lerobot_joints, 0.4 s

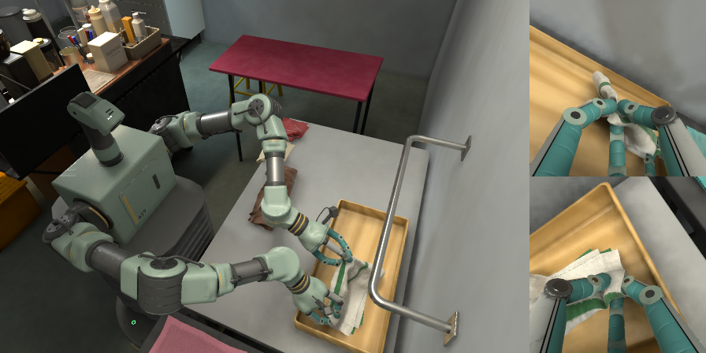R joints 108 10 -126 75 -116 56 30, 712 -69 831, 59 0 -81, -70 -50 -51, 4, tips 0 -18 145, 3 -2 147, -9 3 146. L joints 116 13 -131 96 -156 65 65, 709 69 918, 87 0 -49, 43 -50 76, 4, tips 0 8 146, 7 -6 147, -10 -7 146. Torso joints 209. Base. Camera 735 -446 1769, -31 61 -73, 91 41 -4
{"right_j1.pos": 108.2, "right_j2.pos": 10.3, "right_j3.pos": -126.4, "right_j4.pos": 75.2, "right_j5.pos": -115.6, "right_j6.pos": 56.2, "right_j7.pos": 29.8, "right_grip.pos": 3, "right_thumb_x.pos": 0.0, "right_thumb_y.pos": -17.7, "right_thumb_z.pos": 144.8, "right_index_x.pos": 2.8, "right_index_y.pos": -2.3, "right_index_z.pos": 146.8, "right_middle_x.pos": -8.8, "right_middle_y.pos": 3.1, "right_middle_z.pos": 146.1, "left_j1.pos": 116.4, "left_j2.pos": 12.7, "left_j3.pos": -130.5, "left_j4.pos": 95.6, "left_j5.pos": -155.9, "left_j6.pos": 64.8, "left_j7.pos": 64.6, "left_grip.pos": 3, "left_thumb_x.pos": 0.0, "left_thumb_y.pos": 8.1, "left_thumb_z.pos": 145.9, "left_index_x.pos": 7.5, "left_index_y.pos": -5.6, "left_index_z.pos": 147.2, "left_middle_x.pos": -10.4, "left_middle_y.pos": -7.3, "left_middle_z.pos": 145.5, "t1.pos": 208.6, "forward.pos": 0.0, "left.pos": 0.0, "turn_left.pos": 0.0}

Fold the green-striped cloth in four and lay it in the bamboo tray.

{"right_j1.pos": 108.1, "right_j2.pos": 10.3, "right_j3.pos": -126.5, "right_j4.pos": 75.2, "right_j5.pos": -115.6, "right_j6.pos": 56.2, "right_j7.pos": 29.8, "right_grip.pos": 5, "right_thumb_x.pos": 0.0, "right_thumb_y.pos": -12.2, "right_thumb_z.pos": 142.4, "right_index_x.pos": -14.1, "right_index_y.pos": -7.8, "right_index_z.pos": 135.9, "right_middle_x.pos": 5.0, "right_middle_y.pos": -3.3, "right_middle_z.pos": 137.8, "left_j1.pos": 116.1, "left_j2.pos": 12.5, "left_j3.pos": -130.4, "left_j4.pos": 96.4, "left_j5.pos": -156.0, "left_j6.pos": 65.4, "left_j7.pos": 65.1, "left_grip.pos": 0, "left_thumb_x.pos": 0.0, "left_thumb_y.pos": -1.4, "left_thumb_z.pos": 141.2, "left_index_x.pos": -7.3, "left_index_y.pos": 4.3, "left_index_z.pos": 137.5, "left_middle_x.pos": 0.9, "left_middle_y.pos": 0.0, "left_middle_z.pos": 139.0, "t1.pos": 208.6, "forward.pos": -0.1, "left.pos": 0.0, "turn_left.pos": 0.0}
